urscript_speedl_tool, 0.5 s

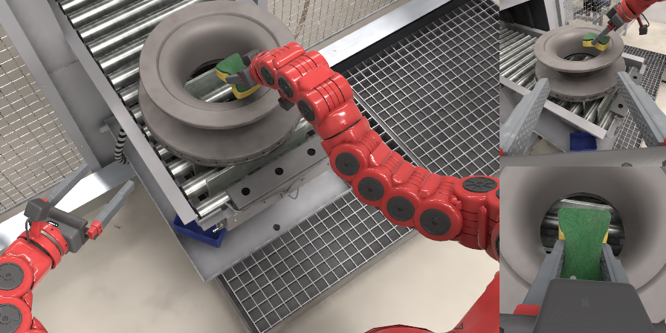R -36 927 731, -39 76 52, 80 0 59, 40. L -255 771 387, 39 32 86, 92 -5 -40, 80. Camera 1868, -1 88 47, 100 1 0

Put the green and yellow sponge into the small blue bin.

speedl(in_tool([-0.015, 0.002, 0.011, 0.00, 0.00, 0.00]), a=5) # right
rq_move(135) # right
speedl(in_tool([0.000, 0.000, 0.001, 0.00, 0.00, 0.00]), a=5) # left
rq_move(0) # left
